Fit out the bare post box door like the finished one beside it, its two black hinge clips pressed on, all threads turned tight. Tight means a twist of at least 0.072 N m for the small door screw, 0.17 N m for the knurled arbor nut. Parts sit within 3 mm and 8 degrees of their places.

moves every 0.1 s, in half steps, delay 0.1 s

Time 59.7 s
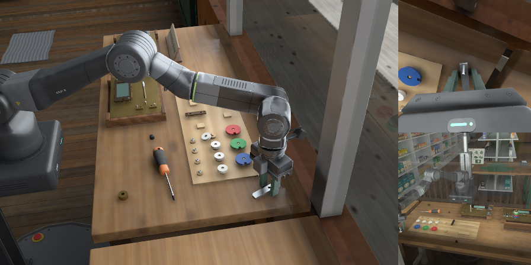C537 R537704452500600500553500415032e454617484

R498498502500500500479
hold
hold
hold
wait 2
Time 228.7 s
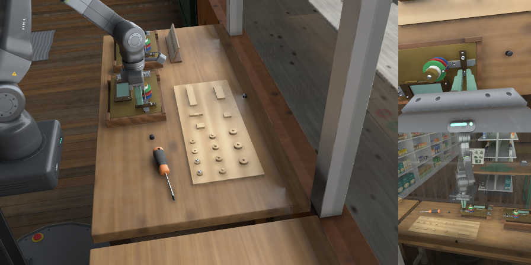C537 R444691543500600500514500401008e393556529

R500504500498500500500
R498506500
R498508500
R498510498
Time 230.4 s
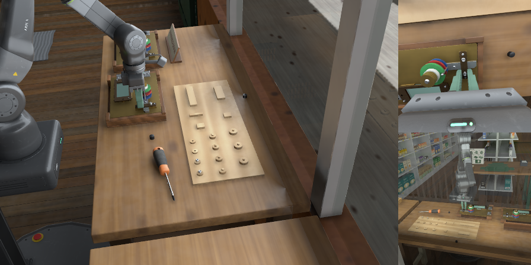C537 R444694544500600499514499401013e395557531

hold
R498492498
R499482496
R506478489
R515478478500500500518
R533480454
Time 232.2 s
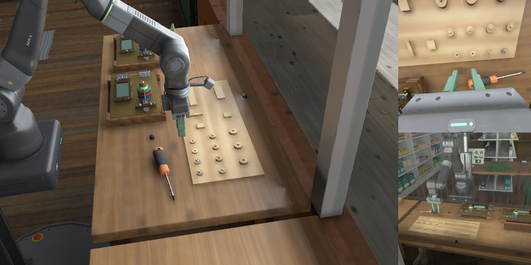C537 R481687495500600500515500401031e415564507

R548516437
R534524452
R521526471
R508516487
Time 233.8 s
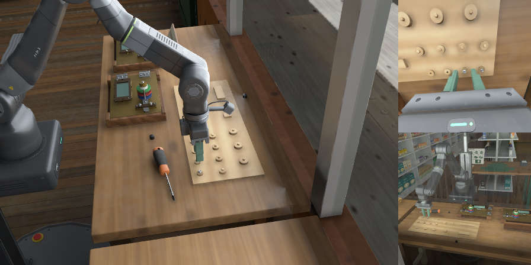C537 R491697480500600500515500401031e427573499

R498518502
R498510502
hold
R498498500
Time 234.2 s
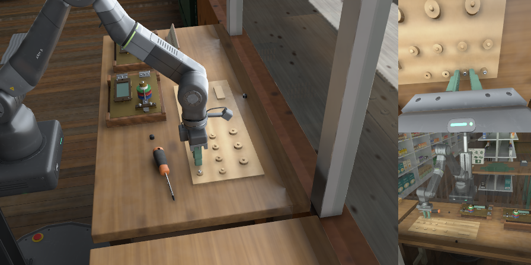C537 R490701480500600500515500401023e429575499

R498498500500500500484
hold
hold
hold
hold
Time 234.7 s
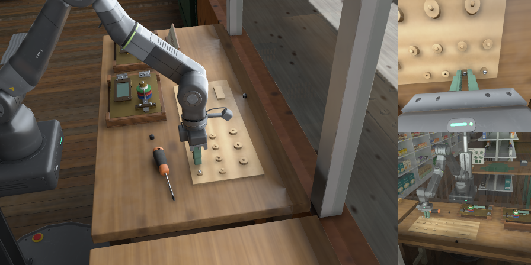C537 R490701480500600500515500401008e429575499

hold
R498498500500500500497
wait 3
R498490502
R498478502
R495468507
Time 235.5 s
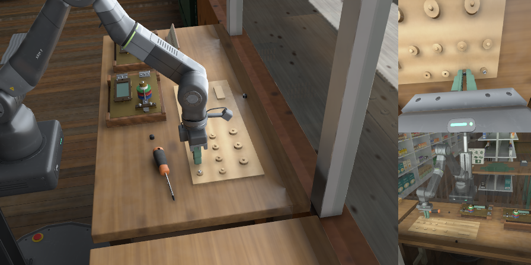C537 R490700480500600500515500401008e429575499

R485464516
R465460541
R446458565
R433466579
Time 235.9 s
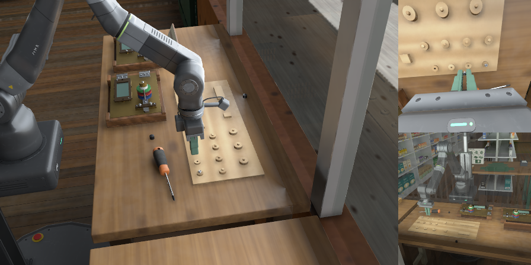C537 R487693484500600500515500401008e423570501

R429480582
R429490582
R429494584
R429496584
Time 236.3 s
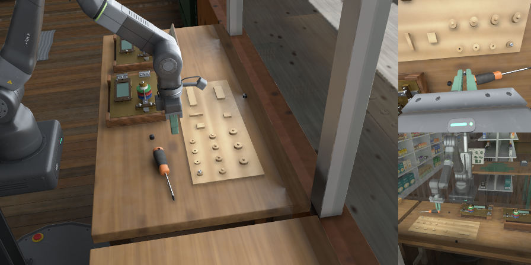C537 R472688501500600500515500401008e410561510

R429496584
R429498582
R429500582
R429500584
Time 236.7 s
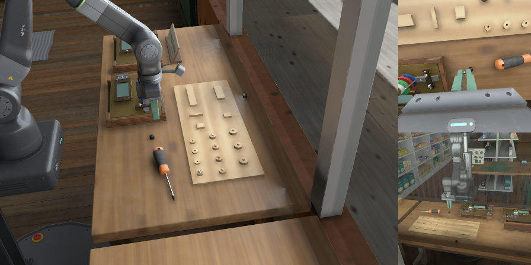C537 R457688520501600500515499401008e400556518

R429498584
R429500582
R431502583
R433506579
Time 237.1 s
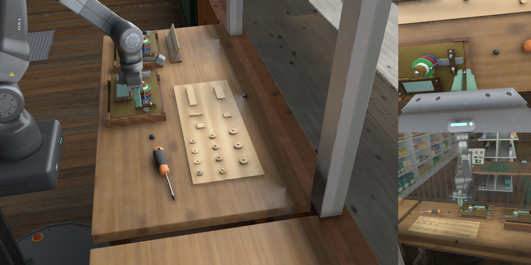C537 R442688538501600499515499401008e390554525

R439508572
R453512556
R468514538
R485510518
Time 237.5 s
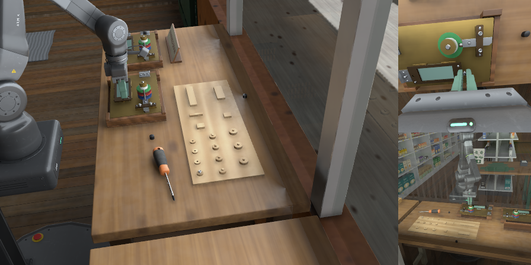C537 R429690553501600500515499401008e384553532

R495504505
hold
hold
hold
hold
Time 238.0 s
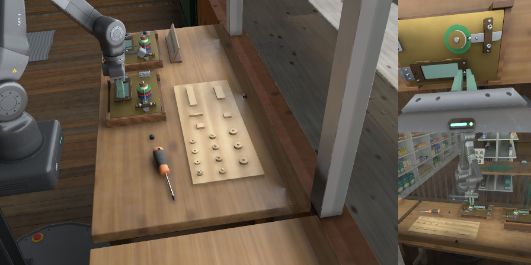C537 R427691556500600500515500401008e384554534

hold
R500500498
hold
R500498498
R500498498
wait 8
R498502498
R500504498
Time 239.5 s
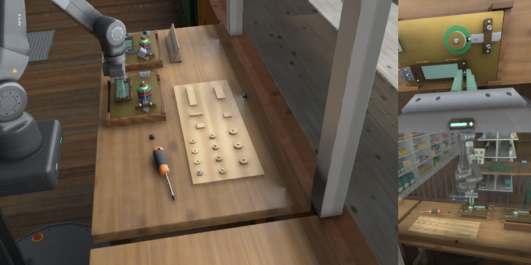C537 R428691555500600500515500401008e384554534

R500506498
R500508500
R498510500
R498510498
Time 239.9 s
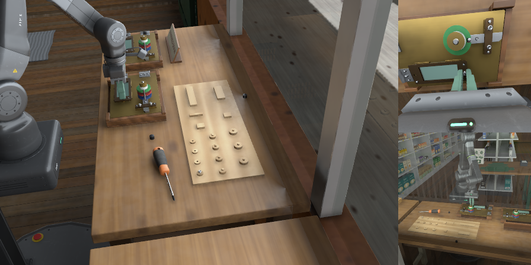C537 R428693556500600500515500401008e385555535

R498508498
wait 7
R500498498500500500505
hold
hold
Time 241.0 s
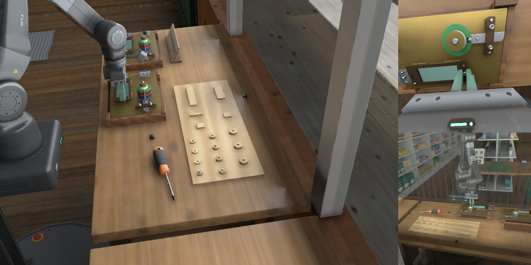C537 R428694555500600500515500401008e386555536

hold
hold
hold
R498500500
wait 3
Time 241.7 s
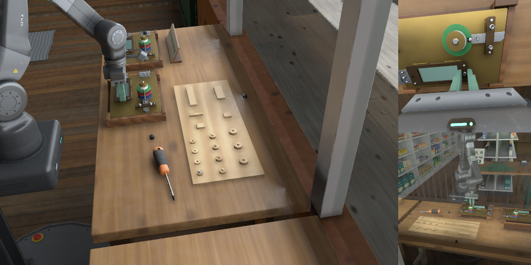C537 R428694556500600500515500401013e386555536

R498490498
R501482496
R508478487
R518476472502500500518
R538478447
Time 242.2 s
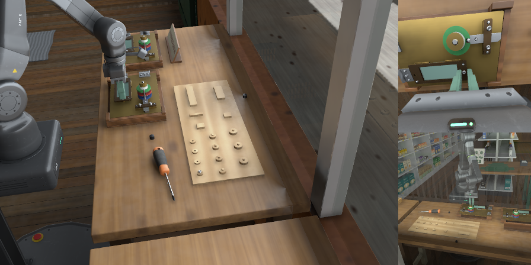C537 R428691555500600500515500401013e384554533

R556484426
R564488415
R564492413498500500500
R566496413
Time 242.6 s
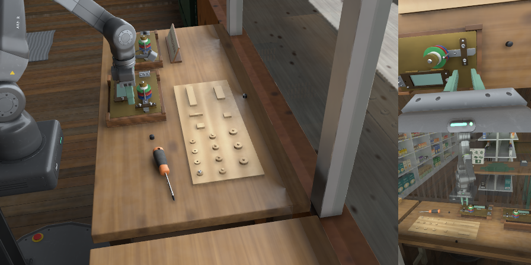C537 R439688541500600501515501401031e388553525

R566498413
R564498411
R564500413
R564500413
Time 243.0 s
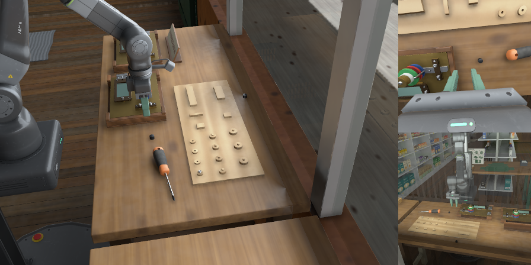C537 R453687522500600501515501401031e397555518

R566500413
R564500413
R564500415
R564500415
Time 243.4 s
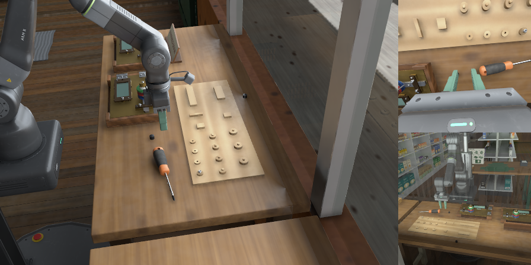C537 R467687503500600501515501401031e407559510

R564502415
R562504414
R561506416
R559510420
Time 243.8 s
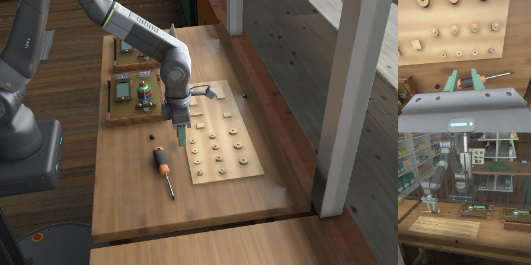C537 R481688485500600501515501401031e417565502

R551514429
R538522447
R523524467
R510516485
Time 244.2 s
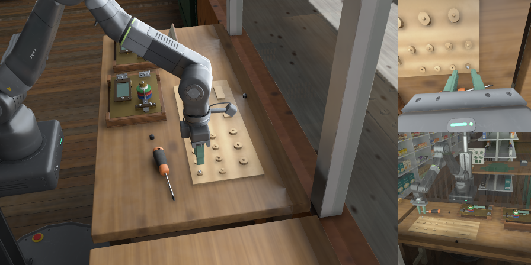C537 R493691469499600501515501401031e426573494

hold
R498498502
hold
hold
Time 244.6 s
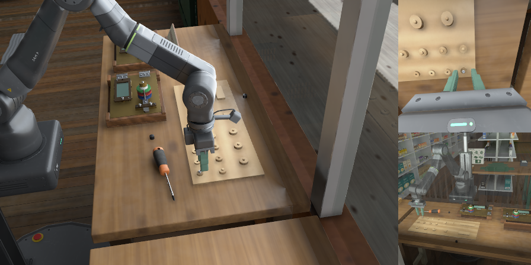C537 R494694467500600500515500401031e428575492

hold
R497498504
hold
R495498503
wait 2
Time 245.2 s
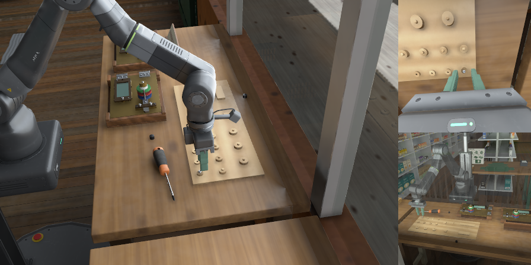C537 R494694468500600500515500401031e428575493

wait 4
R491512503500500500492
R483526504
R486530502
R492526501
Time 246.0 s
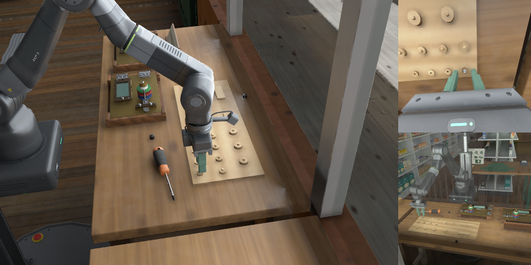C537 R493696468500600500515500401031e429575493

R498518500
R500508502
R500502502
hold
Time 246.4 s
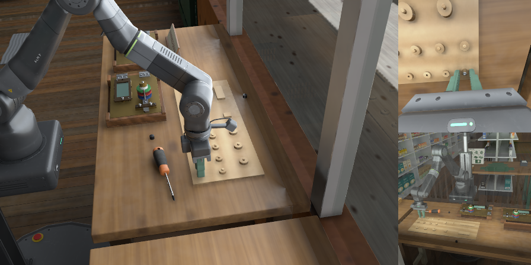C537 R492701468500600500515500401023e430577492

R498498500
R498498500498502498484
hold
R498498502500500500500
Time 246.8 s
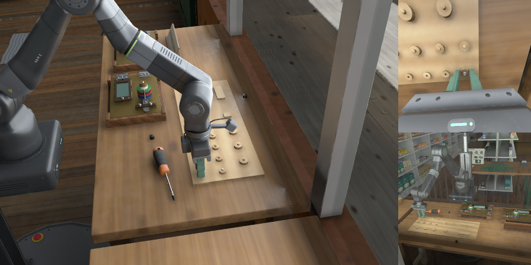C537 R492701468500600500514500401023e430577492

hold
hold
hold
R498488502500500500497
R498476502
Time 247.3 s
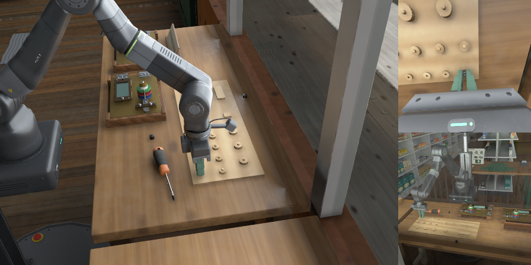C537 R492701468500600500514500401008e430577492

R498466502
R495458505
R487434518
R478416535
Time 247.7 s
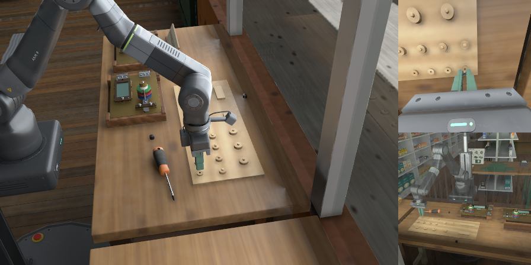C537 R492694468500600500514500401008e427574493

R467420556
R456438574
R449460585
R446476591
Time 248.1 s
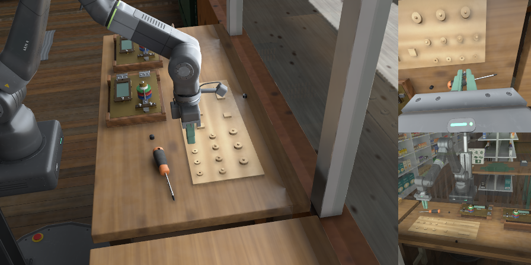C537 R485679479500600500514500401008e414563499

R445490593
R445496593
R445498593
R443498593
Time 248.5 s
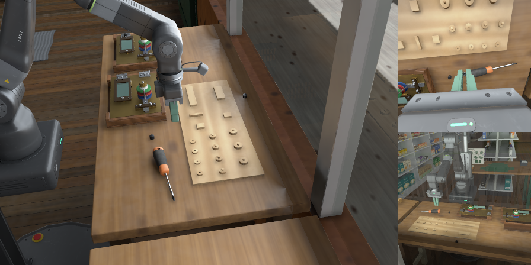C537 R474676499500600500514499401008e404557508

R443498595
R445498595
R445500593
R443500593
